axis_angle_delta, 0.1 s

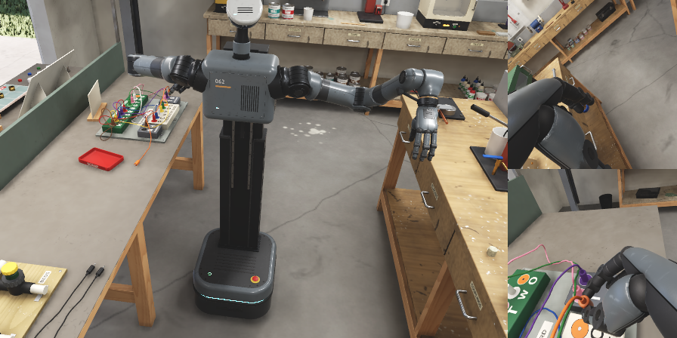R -441 -442 119, 12 -71 -70, -98 1 -17, 0, tips 15 36 122, 25 59 124, 6 45 63, -14 43 56. L 331 635 358, 0 0 -100, -100 0 0, 96, tips 17 13 122, 29 -106 123, 6 -107 125, -18 -107 121. Base. Camera 1582 205 1057, -82 -7 -56, -12 99 5

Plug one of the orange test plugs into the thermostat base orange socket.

right position: 0.0 -0.3 -2.3; rotation: -0.69 0.72 0.00 0.5; thumb: 0.4 1.5 -0.6; index: -0.1 -1.6 -0.7; middle: 0.0 0.0 0.0; ring: 0.0 0.0 0.0
left position: 0.1 0.0 0.0
